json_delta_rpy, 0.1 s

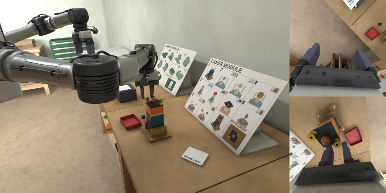R 435 -493 179, 0 0 -100, -71 70 0, 27. L 441 -81 331, 0 0 -100, 0 -100 0, 94. Base. Camera -128 -963 495, 69 60 -40, 63 -77 -6

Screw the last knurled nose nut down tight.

{"right": {"position": {"x": -2.6, "y": 1.8, "z": 0.1}, "rotation": {"roll": 0.0, "pitch": 0.0, "yaw": 12.1}, "grip": 0.34}}
